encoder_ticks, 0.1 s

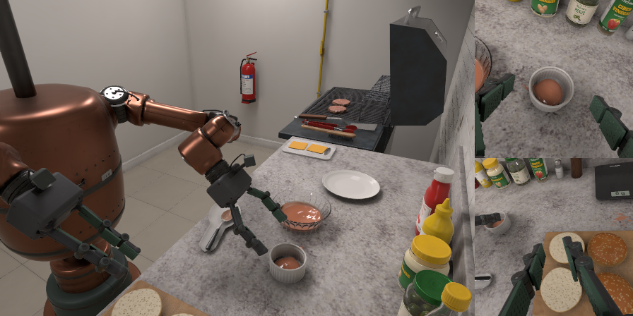R joints 59 73 -26 125 -114 76 44, 588 -188 1117, 73 24 -64, 31 -95 0, 31. L joints 70 41 -43 96 -144 88 58, 740 106 1013, 72 5 -69, 7 -100 0, 116. Torso joints 366. Camera 976 -408 1506, -48 75 -46, 85 52 -3
2718,2876,1749,3465,751,2911,2543,31,2842,2518,1556,3144,409,3049,2710,116,366

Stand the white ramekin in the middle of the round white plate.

2719,2874,1748,3464,750,2912,2543,31,2841,2519,1557,3144,409,3049,2711,116,366
